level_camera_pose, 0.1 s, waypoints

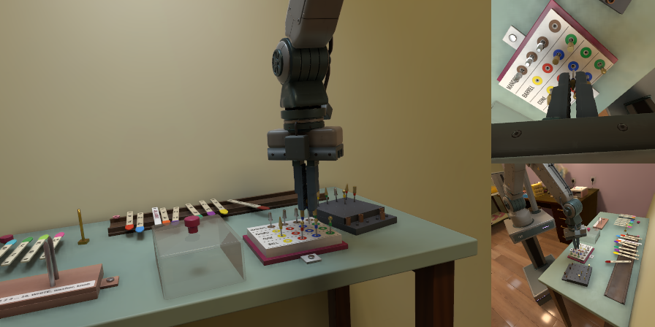R 89 160 559, 0 100 0, 88 0 -48, 5. Camera 232, -1 16 99, 100 8 0
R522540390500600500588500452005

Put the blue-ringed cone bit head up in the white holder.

R522543390500600500588500452000
